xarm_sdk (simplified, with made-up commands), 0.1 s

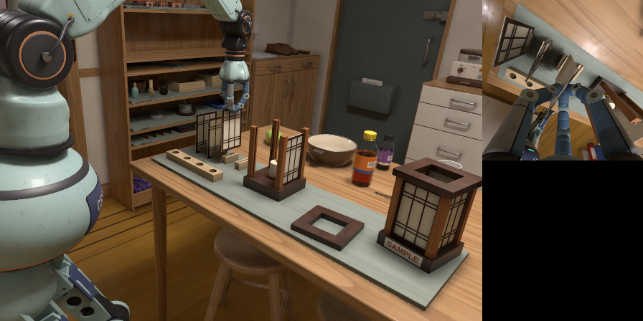R 453 381 196, 1 0 -100, 53 -85 1, 0, tips 0 -9 147, 6 5 146, -6 5 146. Base. Camera 156 -765 510, 26 89 -38, 96 -26 6
arm.set_servo_cartesian([453.4, 380.8, 195.8, 179.5, -0.3, 32.3])
arm.set_gripper_position(2)
arm.move_thumb(0.0, -8.9, 147.0)
arm.move_index(6.2, 5.0, 146.1)
arm.move_middle(-5.7, 5.0, 146.4)
base.move(0.0, 0.0, 0.0)

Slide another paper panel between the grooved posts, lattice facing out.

arm.set_servo_cartesian([456.4, 377.4, 240.0, 179.3, 0.1, 41.8])
arm.set_gripper_position(0)
arm.move_thumb(0.0, 3.6, 140.6)
arm.move_index(-5.8, -3.9, 137.1)
arm.move_middle(6.3, -3.9, 137.4)
base.move(-0.1, 0.0, 0.0)
